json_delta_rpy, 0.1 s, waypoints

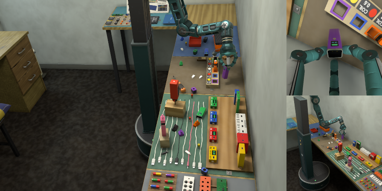R 442 -170 126, 11 0 -99, 0 100 0, 31, tips 0 -24 152, 23 13 152, -18 10 151. Base. Camera 313 -1774 1148, -21 77 -61, 98 18 -10

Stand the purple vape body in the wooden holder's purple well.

{"arm": {"position": {"x": -64.9, "y": -33.1, "z": 17.6}, "rotation": {"roll": 6.5, "pitch": -6.1, "yaw": -30.8}, "grip": 0.08, "thumb": {"thumb_x": 0.0, "thumb_y": 6.4, "thumb_z": -2.4}, "index": {"index_x": -9.1, "index_y": -5.0, "index_z": -3.0}, "middle": {"middle_x": 5.4, "middle_y": -3.4, "middle_z": -1.8}}}
